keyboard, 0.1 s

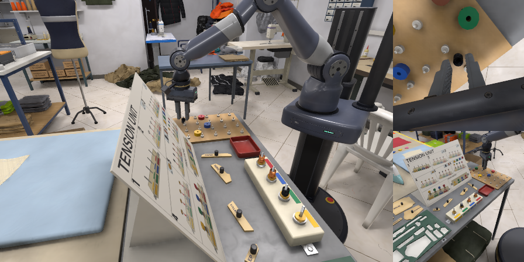R -60 382 782, 1 100 1, -95 0 32, 24. Base. Camera 419, -1 50 87, 100 2 0

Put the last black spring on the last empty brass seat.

> f2
